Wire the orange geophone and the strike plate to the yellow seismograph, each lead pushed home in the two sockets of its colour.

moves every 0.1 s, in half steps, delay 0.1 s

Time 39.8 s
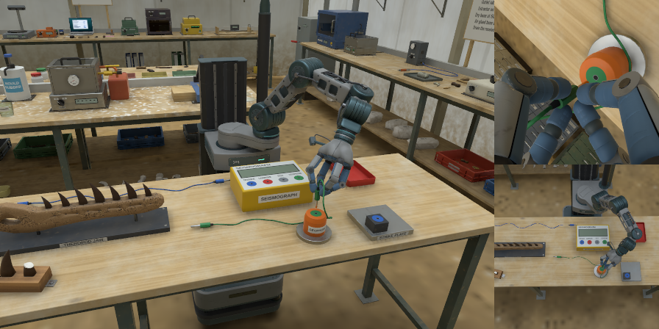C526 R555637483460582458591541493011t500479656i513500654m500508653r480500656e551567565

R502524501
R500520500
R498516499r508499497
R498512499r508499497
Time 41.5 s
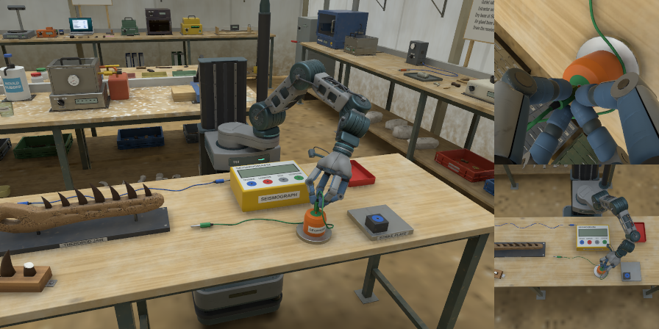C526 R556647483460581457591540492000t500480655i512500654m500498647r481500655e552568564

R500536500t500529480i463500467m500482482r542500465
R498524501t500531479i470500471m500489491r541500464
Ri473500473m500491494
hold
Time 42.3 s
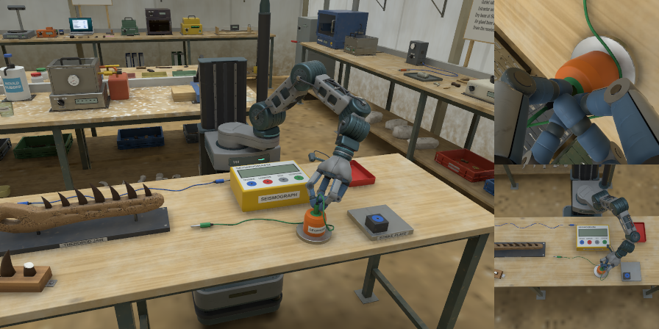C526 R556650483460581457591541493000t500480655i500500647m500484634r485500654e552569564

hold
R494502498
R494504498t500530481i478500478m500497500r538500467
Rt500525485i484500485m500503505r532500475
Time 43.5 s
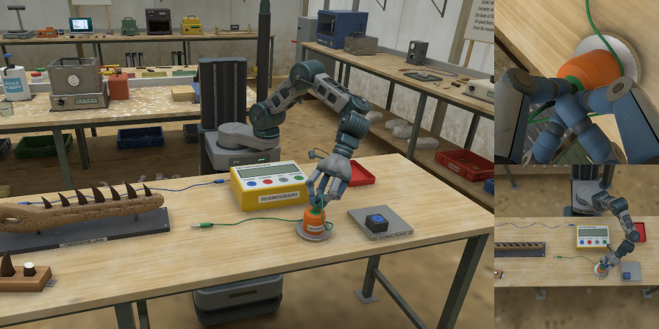C526 R556648483461582458591540493000t500480656i510500652m500491640r486500653e552568564

R504484501t500483502i526500506m500543517r477500504
R502488499t500482502i518500503m500530508r476500504
R500498500t500492500r489500501
Rt500499500r498500500
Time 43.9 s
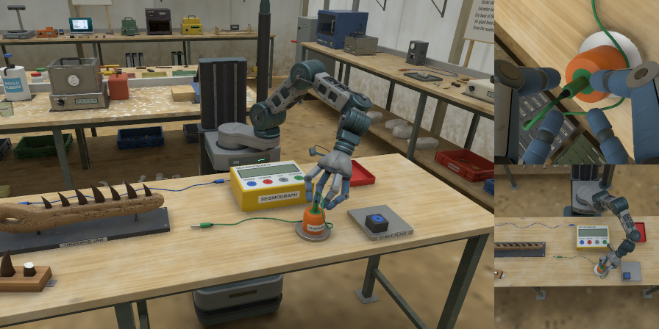C526 R556645483460582458591540493053t500462658i535500658m500533657r462500658e552568565

Rt500502500
Rm500501500
R502496501t500499500i502500500m500502500r499500500
R505488506t500499500r499500500
R506474514
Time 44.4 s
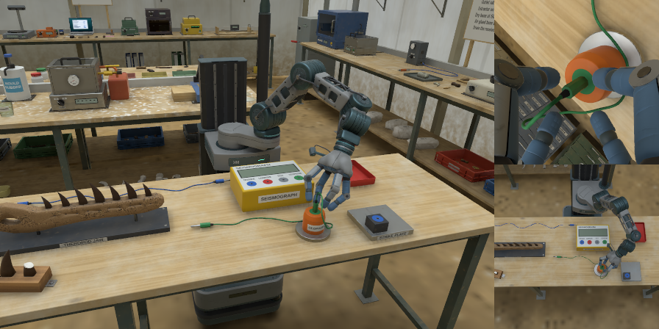C526 R556645484460582458591541493055t500463658i536500658m500536658r463500658e552568566

R509458526
R508440542
R507422559
R498414570498506499500t500505500i495500500m500495500r505500500
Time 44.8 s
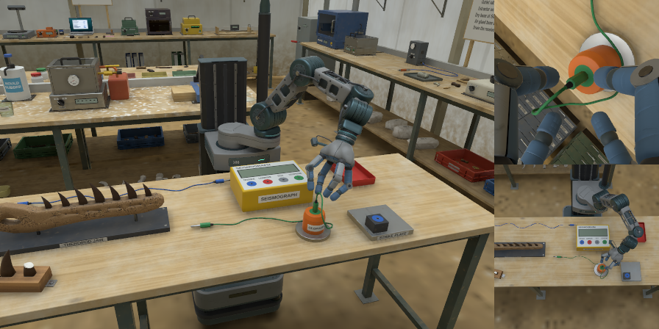C526 R558635490461582458591540493056t500462658i537500658m500537658r462500658e551563573

R480418571493516496500
R457432564488530490500t500502500i498500500m500498500r502500500
R437450556479546485500t500509497i485500495m500485495r514500495
R423466546472558481500t500501499i498500499m500498499r502500499
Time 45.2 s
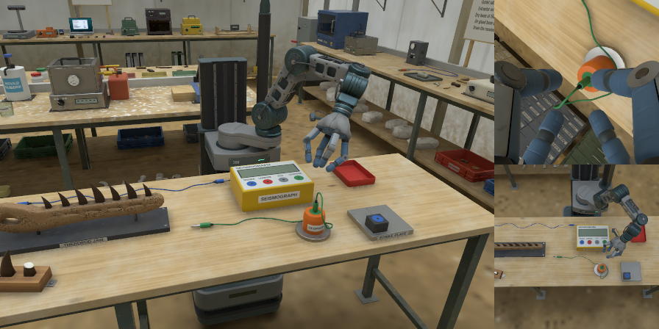C526 R553619504459581458591534477048t500466657i534500658m500534658r466500657e545556585

R416480535467568479500t500510497i485500495m500485495r515500495
R415488524463574478500t500497502i505500502m500505502r495500502
R420492515461574478500r495500502e484492518
R427494507461572478500t500495502
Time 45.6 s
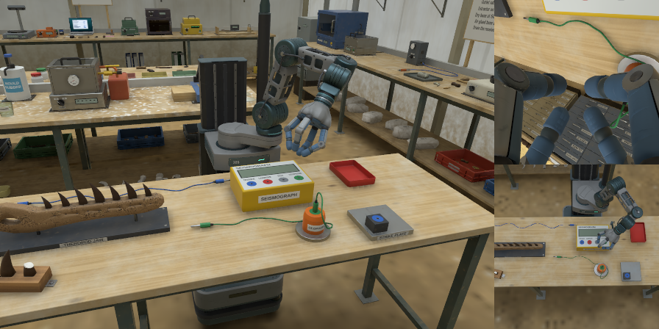C526 R536614511451577460571509430035t500472656i525500655m500525655r474500655e538553591

R429496499458572479500
R432500490456572480500
R435502487456570480500
R440506484454570480500
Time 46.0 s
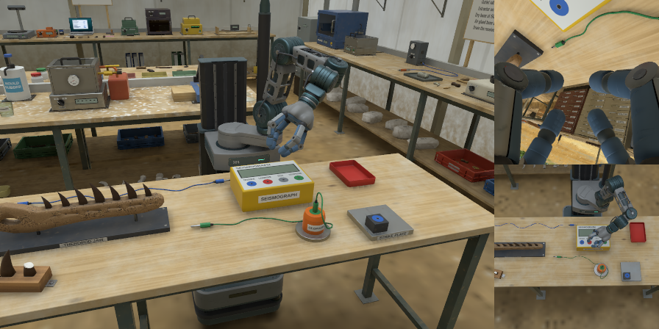C526 R521614511443574464526475407044t500468658i531500657m500531657r468500657e536553590

R443514481451570481500
R449524476451568483500
R456532474450568485500
R463540472448568486500
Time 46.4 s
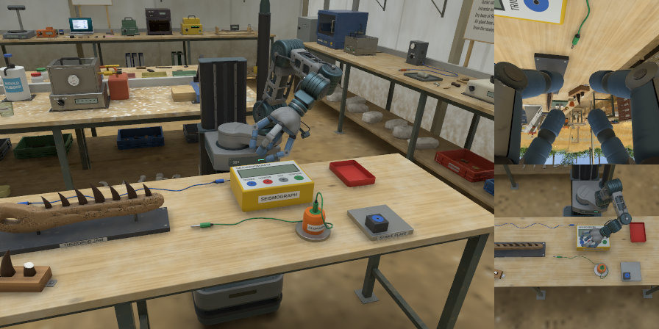C526 R509617507435570470475443421044t500468658i531500657m500531657r468500657e537555583

R468546467445566488500
R471552464445564488500
R469556464445564490500
R468560461442564491500
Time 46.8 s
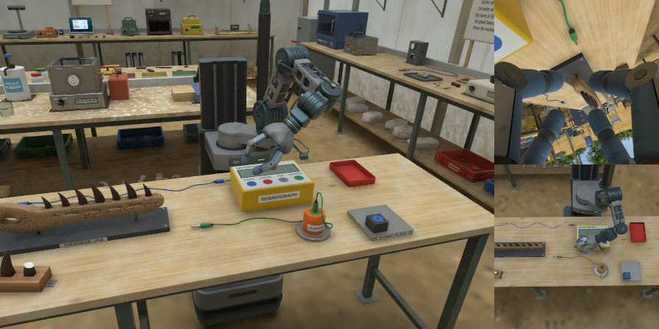C526 R502627500428566477441425469044t500468658i531500657m500531657r468500657e540561570

R466562460442564491500
R463564464444560493500e507560435
R456568466445556496500e502562440
R456564474449550497500e496558451
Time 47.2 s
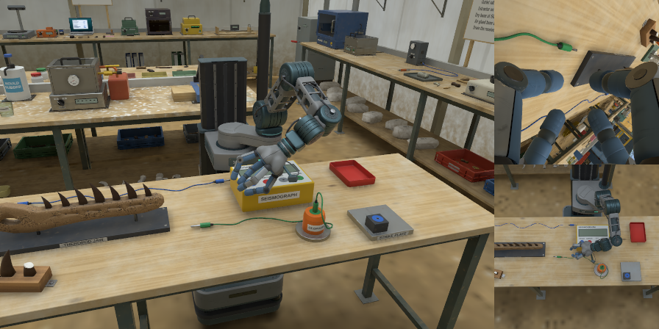C526 R494641492422561485437428529044t500468658i531500657m500531657r468500657e541574555

R458554481459540498500
R466540490471528500500
R476526495482518499500
R486514498490508499500
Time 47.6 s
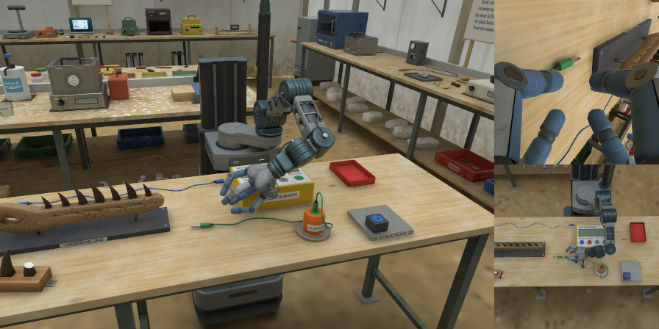C526 R486651489420559491449441563044t500468658i531500657m500531657r468500657e540582548

hold
hold
hold
hold
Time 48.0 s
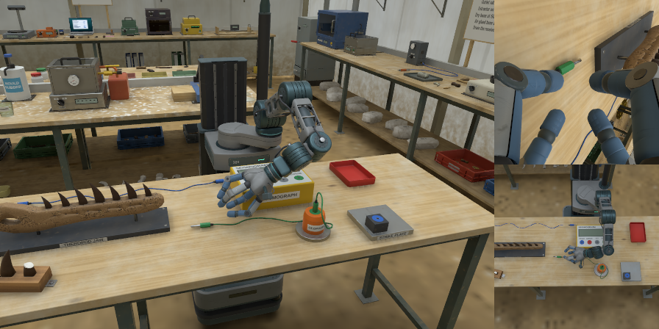C526 R485652489420559491451443565044t500468658i531500657m500531657r468500657e539582548

R490506497
R478514496500502500500
R462526493
R452534492
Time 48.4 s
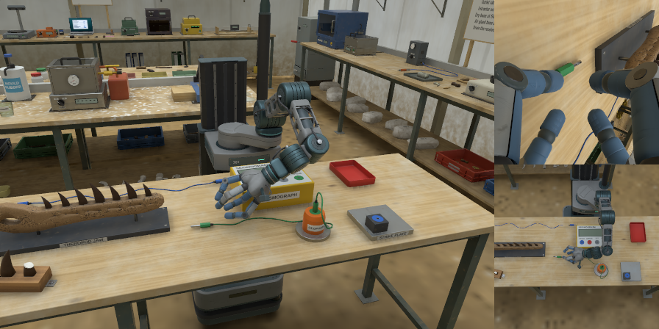C526 R480655488419559492451443566044t500468658i531500657m500531657r468500657e537583546

R450536491500500500500
R456534493
R466530496
R476524497500500500500
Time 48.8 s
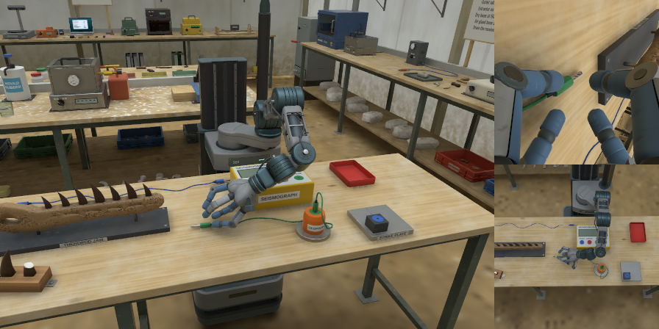C526 R471663486419559492452443566044t500468658i531500657m500531657r468500657e532586542

R484516497
R489512497
hold
hold
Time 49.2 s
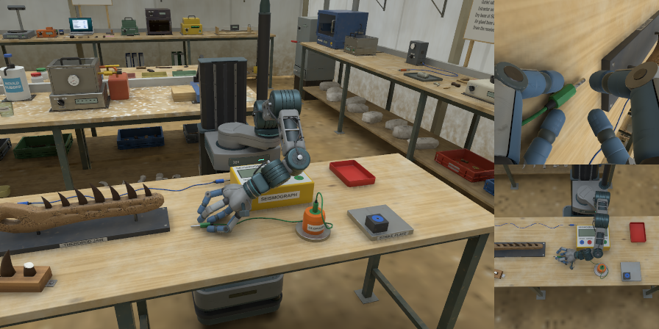C526 R469665486419559492452443566044t500469657i531500657m500531657r468500657e531588541

hold
R499504502t500504500i496500500m500495500r504500500
R499506502
R502506501t500504500i495500500
R502506501t500504500i495500500m500495500r503500501
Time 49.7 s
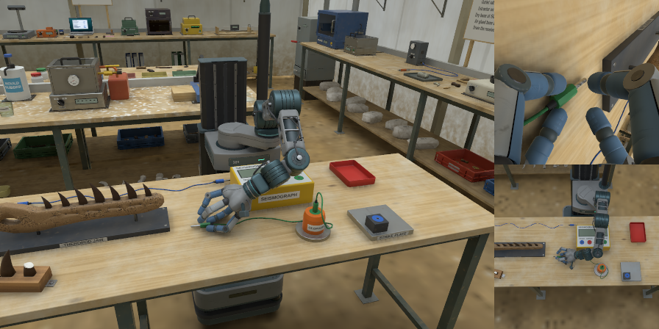C526 R469666486419559492452443566035t500473657i528500657m500527657r473500657e531588541

R502506501t500504500i496500500m500495500r503500501
R502506501t500504501i495500500m500495500r503500501
R502508501t500504501i495500500m500495500r503500501
Rt500498500m500495500r498500500
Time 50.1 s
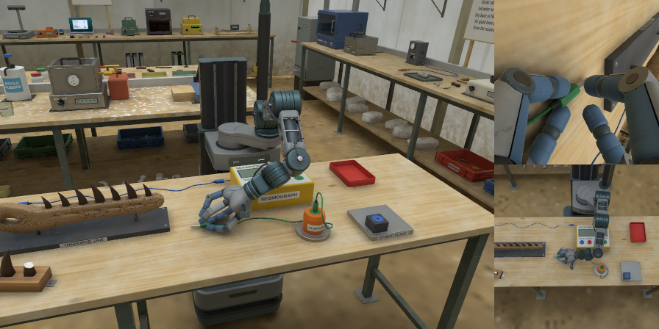C526 R469666486419559492452443566025t500478658i523500657m500522657r478500657e531588541

R500508500i495500500m500495500r497500501
Rt500498500i502500500m500503500r499500501
Rm500504500
Rt500498501i499500500m500499500r498500501
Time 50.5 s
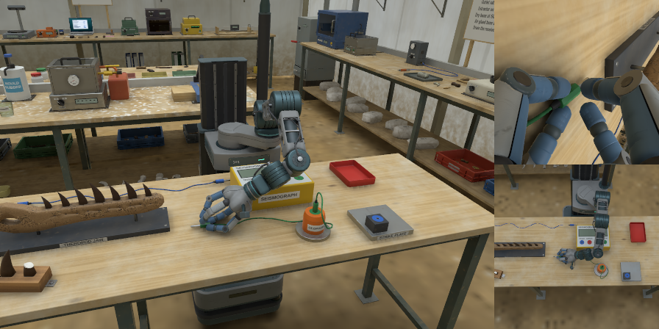C526 R469666486419558492452443566024t500478657i521500657m500521657r478500657e531588541

Rt500511494i478500489m500477488r518500490
Rt500524485i459500473m500459472r536500475
Rt500532478i454500459m500454459r546500461
R500502500i463500466m500463466r544500463
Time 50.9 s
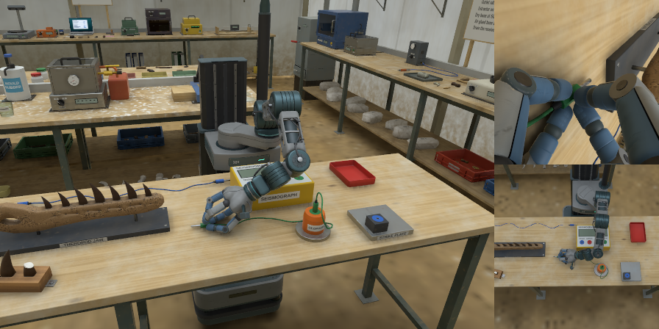C526 R469667486419559492452443566007t500481654i509500652m500507652r481500655e531589541

R500498500t500529480
R500494500
R500486500t500527482i466500469m500467470r541500467
R500478500t500522487i471500477m500472478r535500475
R500464500t500517491i477500484m500478485r529500482
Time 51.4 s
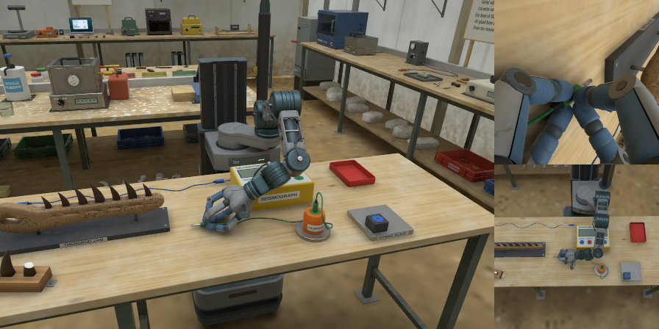C526 R469665486419559492452443566007t500481654i509500652m500507652r481500655e531587542

R500456500t500512494i484500490m500485491r521500488
R500470500t500512495i485500491m500486491r520500489
R500490500
R500498500500500500500
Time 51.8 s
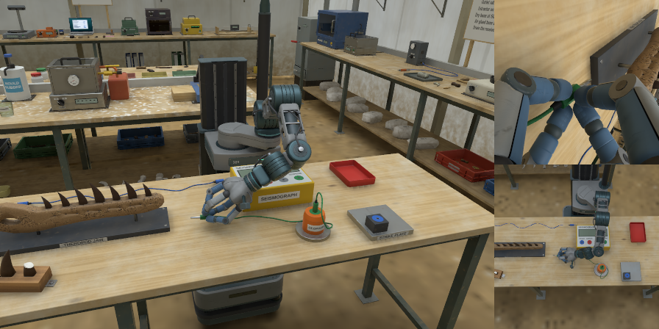C526 R469659486419559492451443566009t500480655i510500653m500508653r481500655e531584543

hold
hold
hold
R500488500504496499500t500510495i488500493m500489493r517500491
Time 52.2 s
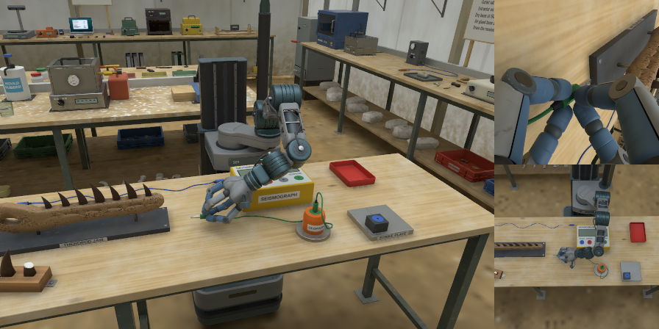C526 R469658486420559492451443566009t500480656i510500653m500508653r481500655e531584543

R502470501511488499500t500508496i491500495m500492495r514500493
R510448503523478501500t500507497i493500496m500494496r512500494
R523430507533468502500
R540418512543456503500t500508496i491500494m500491495r514500493
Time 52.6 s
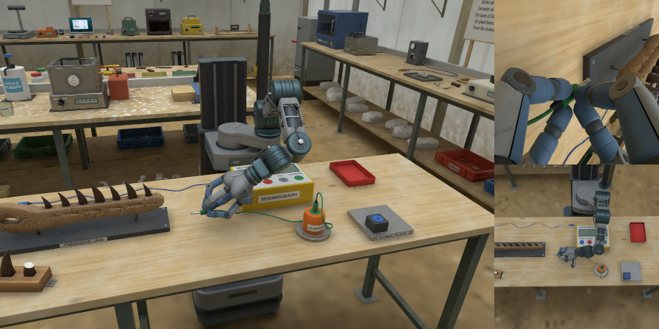C526 R471651487421560489444436553011t500480656i511500654m500509653r480500656e531576548

R556416517551448503500t500509496i489500494m500490494r516500492
R569426521557442505500t500511495i488500493m500488493r518500491
R577438521558440507500t500512494i486500491m500487491r519500489
R580450524558438509500t500513493i485500490m500485490r521500488
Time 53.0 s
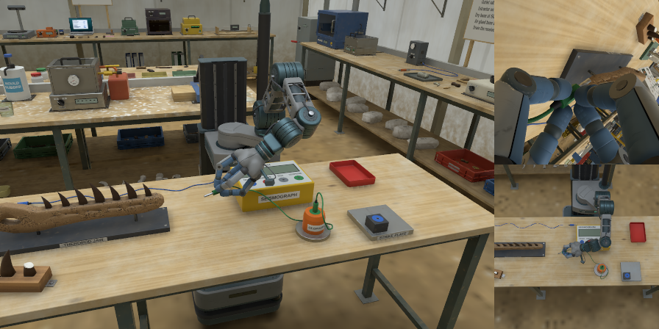C526 R483634490425563482435424501010t500480656i510500653m500509653r480500656e534565561

R582462527556438509500t500512494m500486491r520500489
R581472531556438509500i486500491
R580478533555438510500
R578484532554436514500
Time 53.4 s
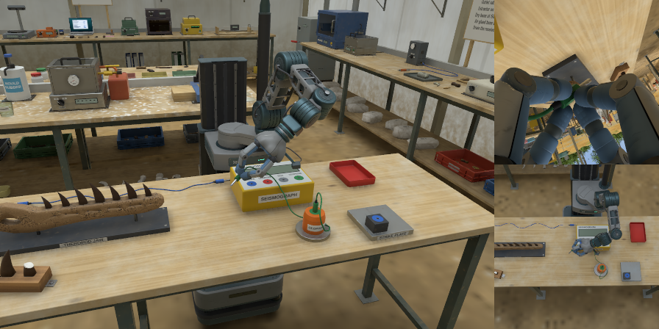C526 R501627496431567475453431445009t500480655i510500653m500508652r481500655e538559571

R578488532552434514500
R579488535552434516500
R576488538552434516500
R573490543549434517500
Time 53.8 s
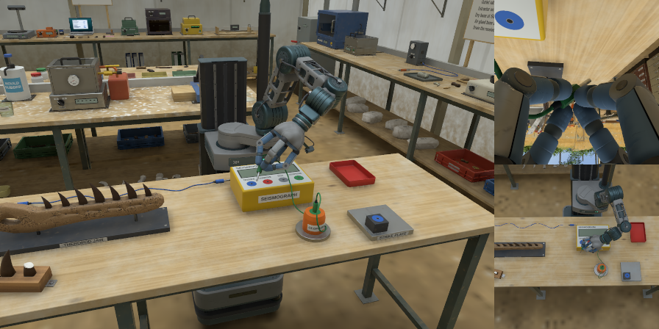C526 R518624503437571469496457410009t500480655i510500653m500508652r481500655e541556580

R571490549549434519500
R568490558547432518500e509490553
R566492566546432520500
R561494575544432520500
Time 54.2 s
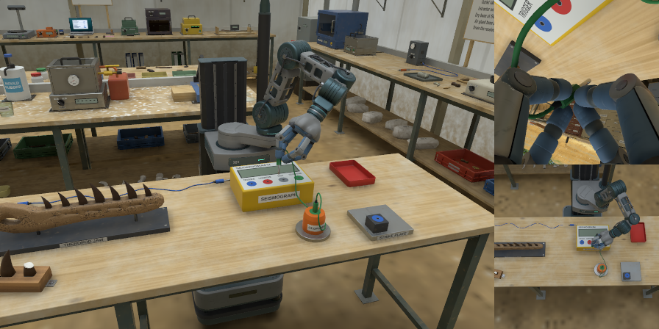C526 R533622514444575464545492411009t500480655i510500653m500508652r481500655e542554591

R559500574544430522500
R552516568542434521500
R545530560536440519500
R531540543529450515500
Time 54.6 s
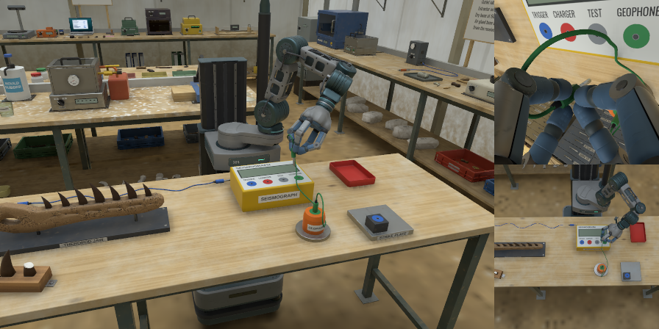C526 R545624529450578461580524446009t500480655i510500653m500508652r481500655e541552601

R519542527522462511500
R509536511515478507500
R505524504507488504500
R500512500t500509496i489500494m500490495r516500492
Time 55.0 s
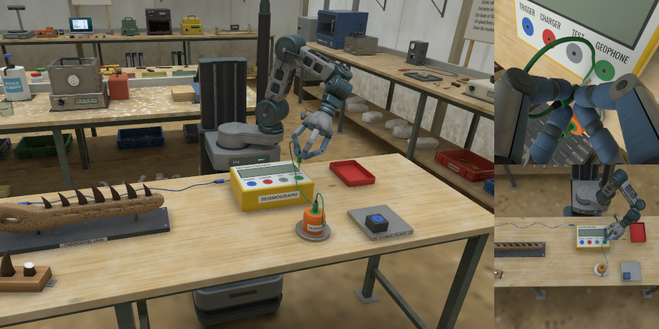C526 R549632534454580461588537471009t500480655i510500653m500508652r481500655e540552602

Rt500505498i496500498m500497499r509500496
R498500499502500499500t500503499i498500499m500499500r507500497
Rt500504499m500498499
R500498500500500500500
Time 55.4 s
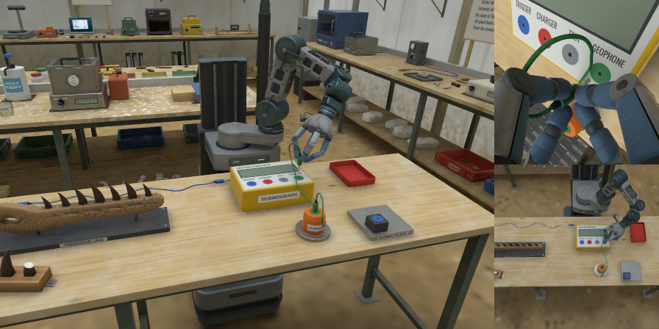C526 R549633534454580461589537473012t500479656i511500654m500510654r480500656e540552602

hold
hold
hold
R500508500
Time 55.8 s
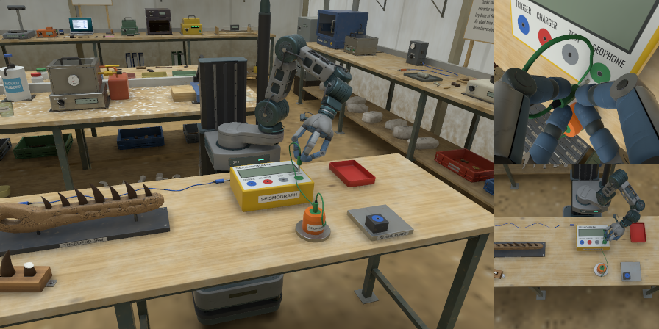C526 R549633534454580461589537473012t500479657i512500654m500510654r480500656e540552602

R502516501
R502522501
R503524503
R501522502
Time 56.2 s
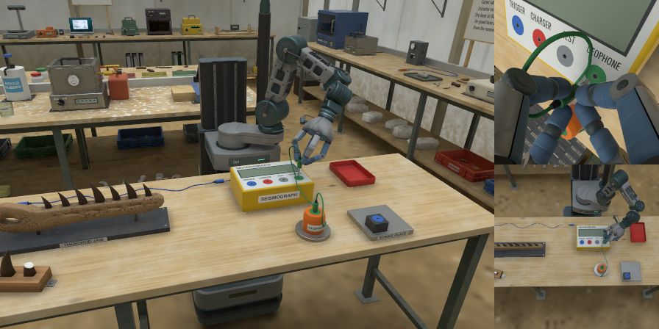C526 R550637534454580461589537472012t500479657i512500654m500510654r480500656e541552602

R500518500
R500514500
R500510500
hold
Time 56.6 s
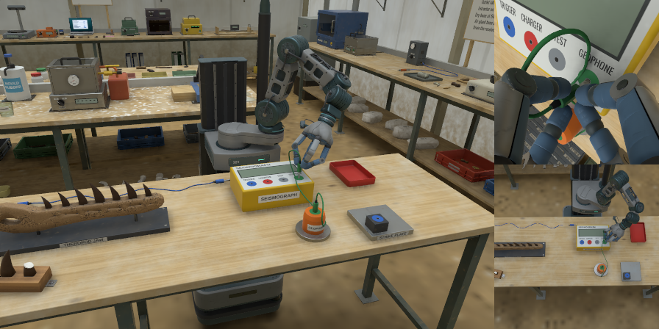C526 R550640534454580461589537472012t500479657i512500654m500510654r480500656e542552601

hold
hold
R498508499t500510496i490500495m500490495r515500493
R500518500t500515492i482500489m500483489r522500488
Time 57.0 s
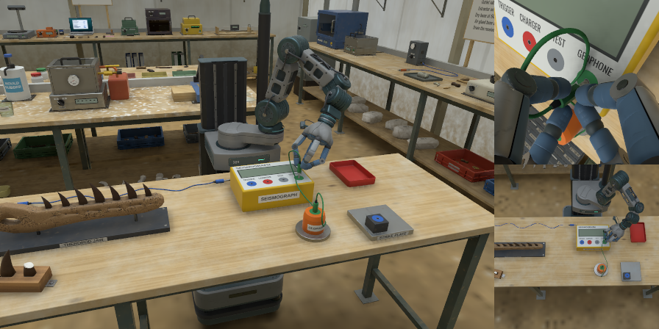C526 R550641534454580461589537472011t500479656i511500654m500509654r480500656e543553601

R500522500t500515492i482500489m500483489r523500488
R502524501t500517491i480500487m500481487r525500485
R500524500t500520489i476500483m500477483r530500481
R500528500502500499500t500523487i471500479m500473479r534500477
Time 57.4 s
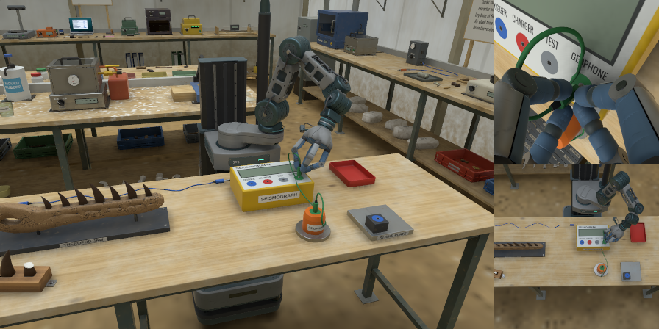C526 R550644534454579460588537472008t500481655i510500653m500508653r481500655e544553600

R500534500t500526484i468500473m500469474r538500472
R501532502t500528481i464500468m500466469r542500467
R501522502t500531478i461500463m500463464r545500462
Rt500530479
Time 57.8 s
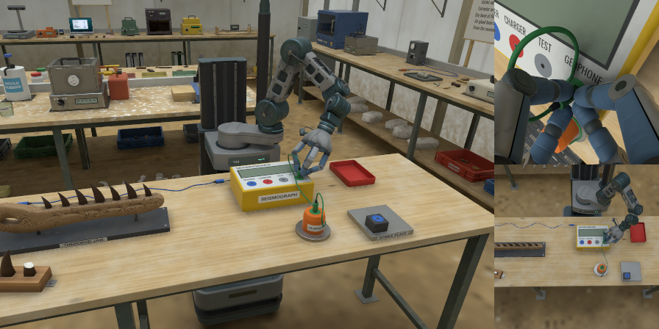C526 R550647534454579460588537472005t500483654i509500653m500506652r484500654e546554599

Rt500528481m500464465r542500464
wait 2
R498506499
R496498499
R496496499
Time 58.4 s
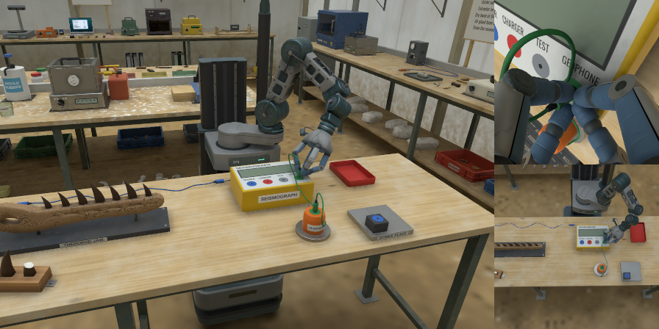C526 R550647534454580461588538472004t500483654i509500653m500506652r484500654e545554599

hold
R498502499t500526483i465500469m500467470r539500469
R498504499t500528481i462500465m500465466r541500465
Rt500527482i463500467m500466468r540500467
R498502499t500526483i464500468m500467469r539500468
